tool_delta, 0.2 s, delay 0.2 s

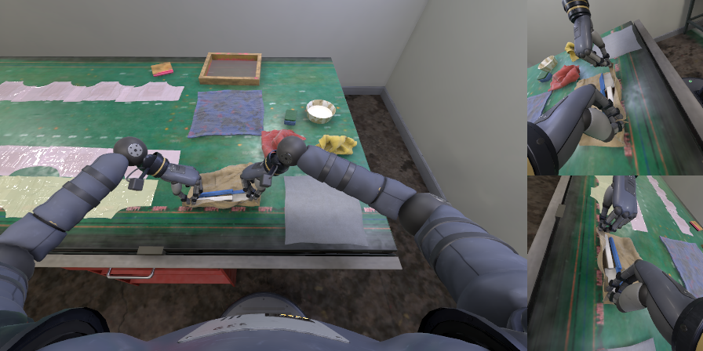R -31 592 337, 0 97 -24, -88 11 46, 0, tips 17 42 122, 25 52 126, 5 40 122, -10 43 56, -22 41 51. L -218 592 321, 3 97 -23, -97 -2 -24, 0, tips 15 -31 123, 20 -45 124, 5 -42 123, -10 -43 56, -22 -42 51. Base. Head 0 55. Camera 1504, 0 82 57, 100 0 0

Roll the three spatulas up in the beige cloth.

R491502497504508500500t501515494i496489495m500497498r500500500l500500500 L489500496499508500500t502483495i499508496m500506496r500500500l500500500 B500500500
